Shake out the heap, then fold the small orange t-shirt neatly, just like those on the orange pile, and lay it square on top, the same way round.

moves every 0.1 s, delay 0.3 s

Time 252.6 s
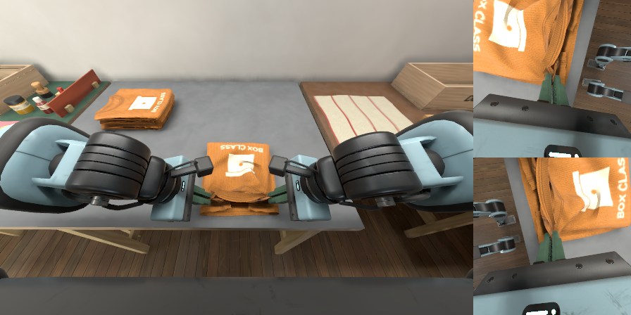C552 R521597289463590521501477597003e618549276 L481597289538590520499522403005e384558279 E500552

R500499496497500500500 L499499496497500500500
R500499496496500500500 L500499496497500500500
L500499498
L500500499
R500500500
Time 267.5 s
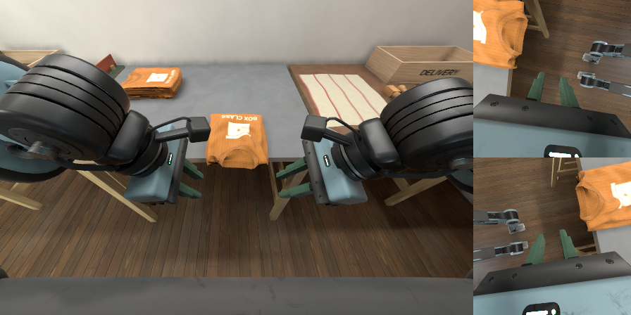C552 R523580289450585515501483599030e625545270 L479580289531594516499517401030e388548283 E500552

hold
hold
R498503504503499501503 L501504504503499502504
R496507509507499503510 L502508509507498503511
R495511514511498505500 L504512514511498505500
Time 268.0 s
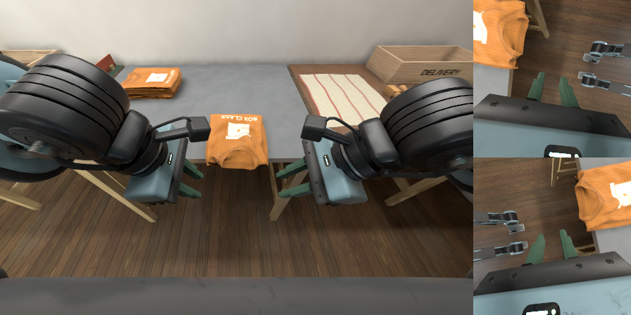C552 R523580289450585515501483599030e625545269 L479580289531594516499517401030e388548283 E500552

R494513517514497506507 L505515518514497506507
R494514518515497507500 L505516520515496507500
R494514518515497507507 L503516519515496507507
R494514518515497507500 L503516519516497507500
R495514518515497507507 L502516518516497507507
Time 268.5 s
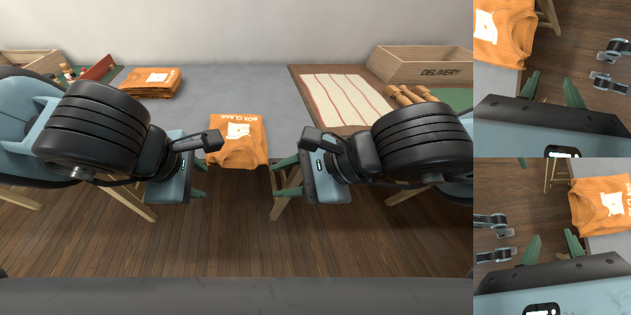C552 R520584295445579526499468595047e626550268 L480584294524592531501531405048e392548286 E500552

R497514517516497506500 L500515518516496506500
R498514516516497505507 L499515517516497505507
R499514516516498503500 L499515517516498503500
R500515517517500502507e500519492 L500515517517499501506
R500515516518501501500 L500515517517500500500e505508501
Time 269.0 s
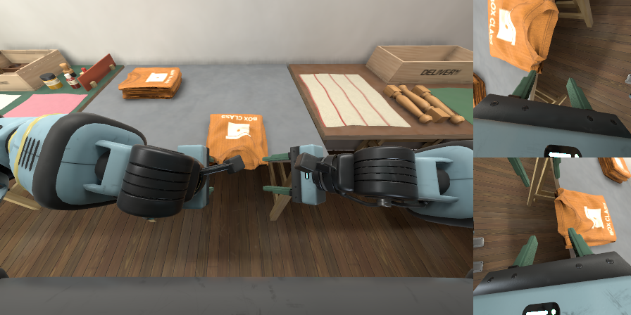C552 R518592304434562543499442582061e629560263 L482593305509581558501558418062e402551291 E500552

R499514514517500501506e496529489 L500514515517500500507e507501503
R499512513515500501500e494539483 L500512513515500500500e512490506
R499510511513500500500e490548476 L502511509512500500500e523471510
R501510510511501500504e487551470 L501510509511500501503e539449513
R501509508510501501500e485545471 L500508509510500501500e549446511
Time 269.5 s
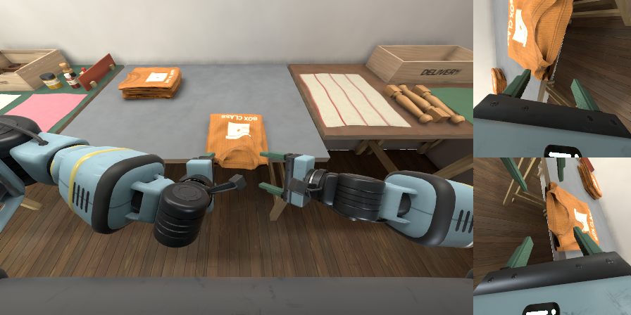C552 R517600313431544558499420560081e628572258 L482601313506560580501580440082e406555292 E500552

R502508507509501500500e486537474 L497506508509499501500e548457505
R501505505506501500500e490522484 L497504505505499500500e531476501
Re496508494 L498501503e510491500
R500500500500500500500
hold
